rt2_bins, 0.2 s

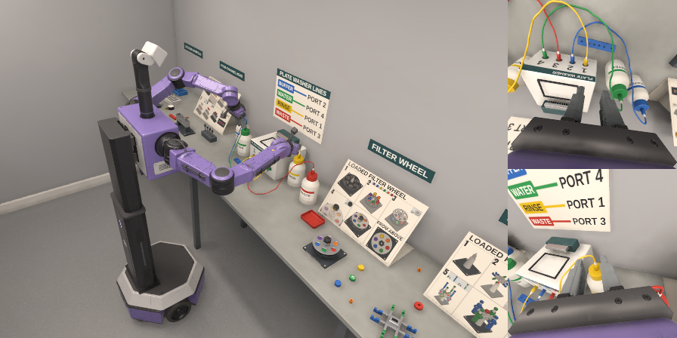R 640 -401 276, 85 38 -37, 41 -91 0, 30. L 542 -66 271, 38 -1 -93, 2 100 0, 30. Base. Camera -419 -1431 1108, 51 65 -56, 81 -59 5

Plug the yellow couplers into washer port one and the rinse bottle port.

0 124 126 153 128 128 128 171 128 128 139 128 128 128 173 128 128 128
